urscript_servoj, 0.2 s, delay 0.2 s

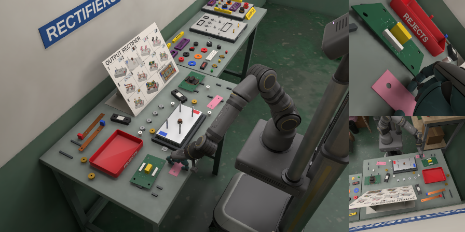R joints -33 29 33 107 -70 49 105, 358 369 -2, 2 0 -100, 100 8 2, 21, tips 13 15 91, 14 61 91, 6 36 57. Torso joints 421. Base. Camera -17 999 1032, 37 -60 -71, -85 -53 0
servoj([-0.5814, 0.5022, 0.5720, 1.8596, -1.2243, 0.8533, 1.8315])
rq_move(190)
set_thumb([0.013, 0.015, 0.091])
set_index([0.014, 0.061, 0.091])
set_middle([0.006, 0.036, 0.057])
set_torso([0.421])
set_base([0.000, 0.000, 0.0000])

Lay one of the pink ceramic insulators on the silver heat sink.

servoj([-0.5306, 0.3634, 0.6100, 1.8658, -1.0627, 0.9378, 1.7613])
rq_move(237)
set_thumb([0.013, 0.018, 0.090])
set_index([0.015, 0.056, 0.090])
set_middle([0.006, 0.037, 0.054])
